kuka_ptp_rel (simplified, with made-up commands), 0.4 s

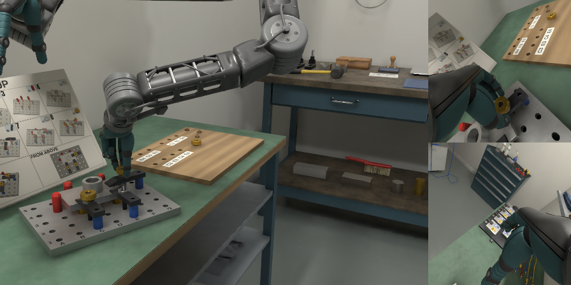R joints 47 7 -38 89 12 -93 37, 635 -48 371, 0 0 -100, 100 0 0, 96, tips 15 -12 123, 21 106 124, 4 106 125, -13 107 122. L joints 41 18 -78 81 81 -73 -85, 337 -28 81, 0 2 -100, 76 65 2, 38, tips 15 -20 124, 24 -73 125, 6 -74 125, -10 -40 66. Torso joints 553. Base. Camera 1220 391 471, -92 -21 -32, -22 97 1

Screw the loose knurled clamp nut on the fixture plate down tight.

R: PTP_REL {A1 0.12, A2 0.00, A3 0.04, A4 -0.09, A5 0.03, A6 0.00, A7 -0.07}
L: PTP_REL {A1 -6.56, A2 7.98, A3 2.72, A4 11.78, A5 -13.59, A6 16.58, A7 32.44}
L: GRIP(37.5)
